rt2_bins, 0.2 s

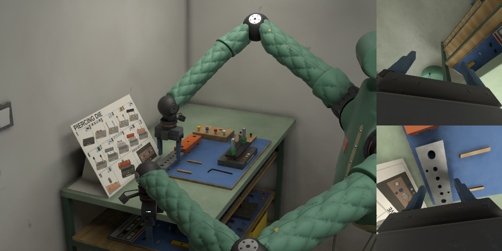R 769 -409 58, 0 0 -100, -91 42 0, 71. L 814 91 -3, 0 0 -100, 0 -100 0, 110. Base. Camera 682 1642 960, 0 -94 -35, -100 0 0

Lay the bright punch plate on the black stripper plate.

0 128 128 127 128 128 128 89 128 128 128 128 128 128 0 128 128 128
